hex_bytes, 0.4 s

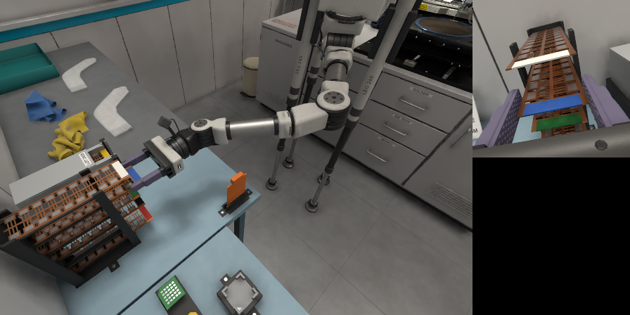R -254 445 335, -74 3 -67, -67 1 74, 66. Base. Camera 1519, 1 74 67, 100 -1 0

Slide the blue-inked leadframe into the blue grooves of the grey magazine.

8068113738008008007E8800800800
